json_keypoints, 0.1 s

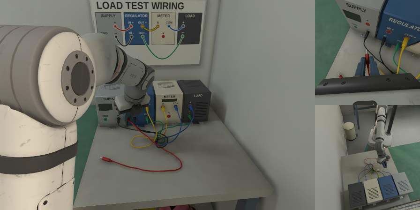R 618 153 109, 30 40 -87, 80 -60 0, 10. Base. Camera 54 -167 480, 84 30 -45, 34 -94 1
{"arm": {"points": [582.5, 105.5, 213.0, 605.7, 162.2, 108.7, 630.2, 144.0, 108.7]}, "base": [0.0, 0.0, 0.000]}

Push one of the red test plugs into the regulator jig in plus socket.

{"arm": {"points": [601.8, 116.8, 206.2, 643.9, 161.0, 102.4, 656.1, 144.7, 102.4]}, "base": [-0.1, 0.0, 0.000]}
